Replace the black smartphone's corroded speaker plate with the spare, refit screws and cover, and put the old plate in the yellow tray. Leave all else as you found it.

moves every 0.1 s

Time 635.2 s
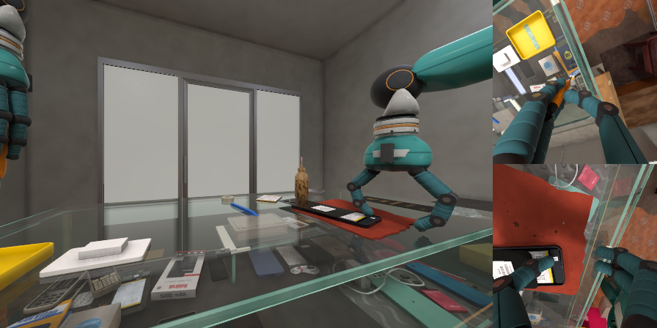C500 R565523322500600500559500419057t500462636i512537637m488537637e624449276 L402491312507600497401507512000t500493637i512478656m488485655e403448241 E478500

R499491499500502500500t500491510i500505509m500505509
R498490500500511500500t500492509i500505507m500506507
R497492500499522500500t500497505i500505503m500505503
R495493499499528500500t500500501
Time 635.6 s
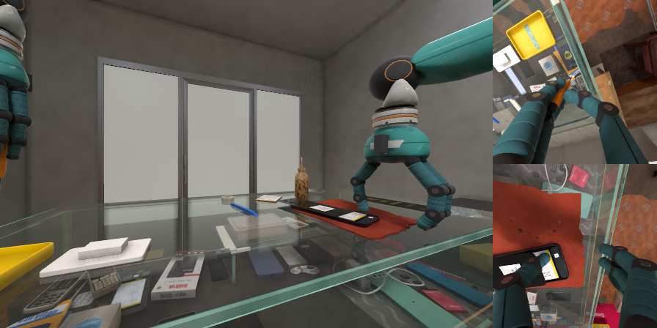C500 R564519322500600500539500408074t500453646i512544646m488545646e624449276 L402491312507600497401507512000t500493637i512478656m488485655e403448241 E478500

R495494499499529500500i500502501e496495501
R495494499499529500500t500500499e496494501
R495494499500530500500e497496501
R496495499500530500500
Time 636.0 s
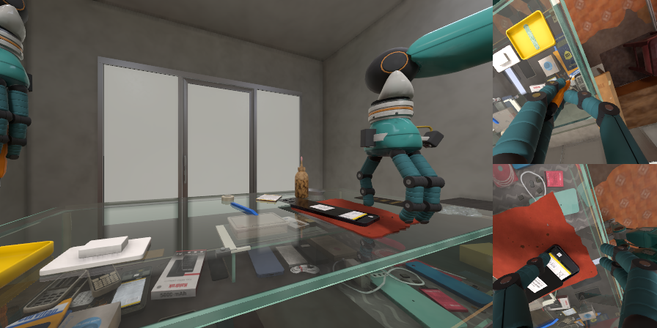C500 R562516321500600500495500400075t500454645i512546647m488546646e622446277 L402491312507600497401507512000t500493636i512478656m488485655e403448241 E478500

R496494499499530500500
R495494499499529500500
R495495499499527500500
R497497499500517500500
